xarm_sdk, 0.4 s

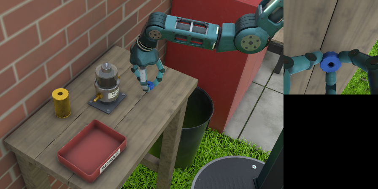R 490 -105 874, -17 16 -97, -71 66 23, 29, tips 0 -24 151, 20 11 151, -20 11 151. Camera 578 771 1676, -6 -72 -70, -100 3 5
arm.set_servo_cartesian([490.4, -105.1, 873.9, 166.7, 0.1, -132.9])
arm.set_gripper_position(170)
arm.move_thumb(0.0, -23.7, 151.4)
arm.move_index(19.8, 11.4, 151.5)
arm.move_middle(-19.6, 11.3, 151.2)

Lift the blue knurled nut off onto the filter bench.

arm.set_servo_cartesian([486.2, -106.1, 843.1, 167.3, 0.0, -134.4])
arm.set_gripper_position(84)
arm.move_thumb(0.0, -10.6, 145.4)
arm.move_index(2.8, 0.4, 142.4)
arm.move_middle(-3.5, 1.3, 143.2)
